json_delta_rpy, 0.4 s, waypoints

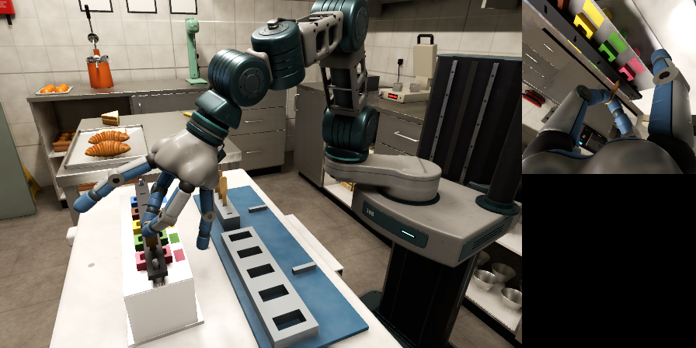R 708 -15 1026, 57 -8 -82, 13 99 -1, 0, tips 0 -8 157, 98 0 156, 0 8 157, -97 0 156. Base. Camera 776 420 1297, -48 -77 -41, -85 53 0

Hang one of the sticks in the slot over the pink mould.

{"arm": {"position": {"x": -0.3, "y": -0.6, "z": -7.8}, "rotation": {"roll": 0.5, "pitch": -0.5, "yaw": 0.2}, "thumb": {"thumb_x": 0.0, "thumb_y": 0.5, "thumb_z": -0.4}, "index": {"index_x": -0.1, "index_y": 0.0, "index_z": 0.1}, "middle": {"middle_x": 0.0, "middle_y": -1.5, "middle_z": -1.0}, "ring": {"ring_x": -0.6, "ring_y": 0.0, "ring_z": 0.2}}}
